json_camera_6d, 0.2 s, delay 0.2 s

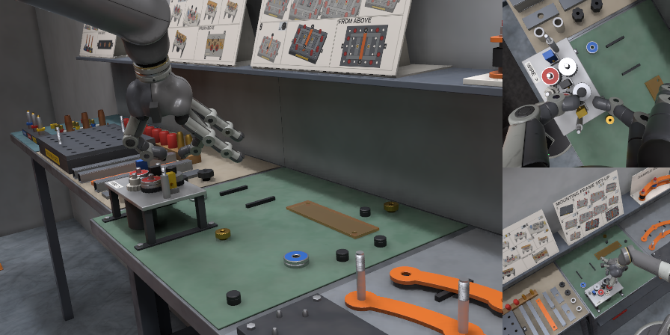R -146 -21 1036, 9 77 63, 100 -9 -3, 20, tips 0 -22 158, 30 123 158, 0 21 161, -30 121 160. Base. Camera 388, -9 -96 -27
{"arm": {"position": [-0.146, -0.021, 1.036], "rotation": [-0.037, -0.633, 0.773, 0.995, -0.094, -0.030], "gripper": 0.020, "thumb": [0.000, -0.022, 0.158], "index": [0.030, 0.123, 0.158], "middle": [0.000, 0.021, 0.161], "ring": [-0.030, 0.121, 0.160]}, "base": [0.000, 0.000, 0.000]}

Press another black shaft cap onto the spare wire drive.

{"arm": {"position": [-0.111, -0.016, 0.959], "rotation": [-0.067, -0.598, 0.799, 0.995, -0.100, 0.009], "gripper": 0.020, "thumb": [0.000, -0.023, 0.158], "index": [0.030, 0.124, 0.157], "middle": [0.000, 0.021, 0.161], "ring": [-0.030, 0.124, 0.157]}, "base": [0.000, 0.000, 0.000]}
